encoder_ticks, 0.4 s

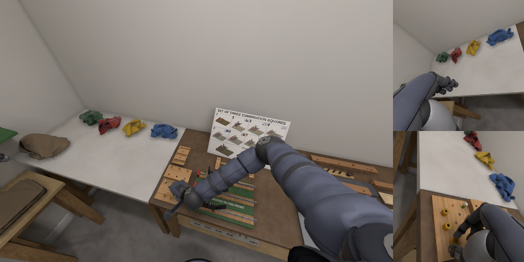R joints 67 19 -123 100 7 -54 100, 440 4 33, 6 3 -100, 89 44 7, 2, tips 15 35 124, 16 59 125, 7 44 70, -10 40 63, -21 39 56. L joints 104 97 -69 133 91 -87 37, 372 371 478, 0 0 -100, -100 0 0, 96, tips 15 12 123, 21 -106 124, 4 -106 125, -13 -107 122, -28 -104 102. Torso joints 890. Base. Camera 131 -19 745, 72 -18 -68, -24 -97 0
2810,2269,653,3188,2125,1429,3184,2,15,35,124,16,59,125,7,44,70,-10,40,63,-21,39,56,3234,3147,1261,3560,3080,1059,2467,96,15,12,123,21,-106,124,4,-106,125,-13,-107,122,-28,-104,102,890,0,0,2048

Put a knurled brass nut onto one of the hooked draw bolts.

2972,2337,559,3267,2139,1690,3034,0,16,48,119,18,45,120,7,44,66,-9,40,58,-21,40,53,3234,3148,1260,3561,3079,1061,2467,96,15,12,123,21,-106,124,4,-106,125,-13,-107,122,-28,-104,102,890,0,0,2048
